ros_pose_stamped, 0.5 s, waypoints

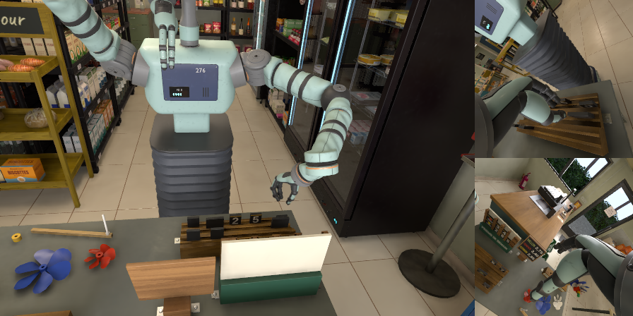R 403 -39 540, 0 0 -100, 100 0 0, 81, tips 13 -10 103, 18 89 104, 3 90 105. L 438 268 148, 4 2 -100, 80 60 4, 16, tips 13 -25 105, 18 -54 105, 3 -54 105. Base. Camera 1074 8 701, -83 14 -53, 14 99 5
right_pose: {position: {x: 0.4035, y: -0.0394, z: 0.5403}, orientation: {x: 0.707, y: 0.707, z: -0.001, w: 0.001}}
right_gripper: {position: 0.0806}
right_thumb: {thumb_x: 0.0126, thumb_y: -0.0103, thumb_z: 0.1033}
right_index: {index_x: 0.0178, index_y: 0.0890, index_z: 0.1043}
right_middle: {middle_x: 0.0034, middle_y: 0.0896, middle_z: 0.1053}
left_pose: {position: {x: 0.4384, y: 0.2678, z: 0.1484}, orientation: {x: 0.445, y: 0.895, z: 0.016, w: 0.013}}
left_gripper: {position: 0.0163}
left_thumb: {thumb_x: 0.0128, thumb_y: -0.0248, thumb_z: 0.1045}
left_index: {index_x: 0.0178, index_y: -0.0538, index_z: 0.1054}
left_middle: {middle_x: 0.0034, middle_y: -0.0537, middle_z: 0.1049}
base: {forward: 0.0000, left: 0.0000, turn_left: 0.000}

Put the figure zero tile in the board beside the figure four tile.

right_pose: {position: {x: 0.4038, y: -0.0395, z: 0.5402}, orientation: {x: 0.707, y: 0.708, z: -0.001, w: 0.000}}
left_pose: {position: {x: 0.4073, y: 0.2836, z: 0.0960}, orientation: {x: 0.683, y: 0.729, z: 0.029, w: 0.027}}
left_thumb: {thumb_x: 0.0132, thumb_y: -0.0244, thumb_z: 0.1042}
left_index: {index_x: 0.0169, index_y: -0.0534, index_z: 0.1049}
left_middle: {middle_x: 0.0033, middle_y: -0.0538, middle_z: 0.1049}
base: {forward: 0.0002, left: 0.0000, turn_left: 0.000}
